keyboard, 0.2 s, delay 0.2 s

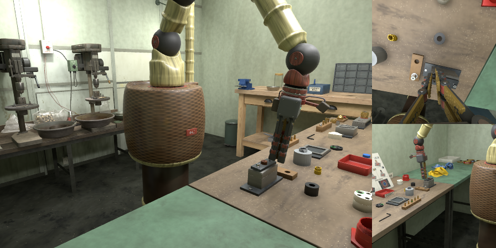R 274 263 696, -13 99 7, -50 0 -87, 9. Base. Camera 1174, 0 23 97, 100 1 0

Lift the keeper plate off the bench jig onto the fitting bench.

> a1 r2 w1 k3 l5 x2
